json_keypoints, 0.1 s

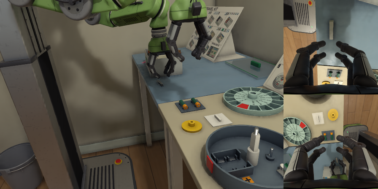R 434 -339 995, 0 0 -100, -100 7 0, 30, tips 19 -23 147, 18 23 147, -18 23 146, -18 -23 147. L 410 -95 865, 0 -2 -100, 100 10 0, 26, tips 18 21 147, 18 -21 147, -18 -21 146, -18 21 147. Base. Camera 229 -894 1147, 10 91 -41, 98 -15 -11
{"right": {"points": [433.7, -339.0, 1115.1, 458.9, -340.5, 995.2, 409.0, -336.9, 995.1], "thumb": [18.8, -23.1, 146.8], "index": [18.4, 22.9, 146.7], "middle": [-18.4, 23.2, 146.3], "ring": [-18.4, -22.9, 146.6]}, "left": {"points": [409.6, -93.2, 985.0, 432.7, -93.1, 865.0, 386.8, -97.6, 865.0], "thumb": [18.4, 21.0, 146.6], "index": [18.4, -21.1, 146.6], "middle": [-18.4, -21.1, 146.4], "ring": [-18.4, 20.8, 147.0]}, "base": [0.0, 0.0, 0.000]}

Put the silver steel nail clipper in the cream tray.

{"right": {"points": [433.7, -338.9, 1115.1, 459.2, -340.7, 995.2, 408.6, -337.0, 995.1], "thumb": [18.8, -23.2, 146.9], "index": [18.4, 22.8, 146.7], "middle": [-18.4, 23.6, 146.3], "ring": [-18.4, -23.9, 146.6]}, "left": {"points": [410.1, -93.1, 975.3, 433.2, -93.1, 855.3, 387.2, -97.6, 855.4], "thumb": [18.4, 21.1, 146.6], "index": [18.4, -21.2, 146.5], "middle": [-18.4, -20.9, 147.2], "ring": [-18.4, 20.9, 146.9]}}
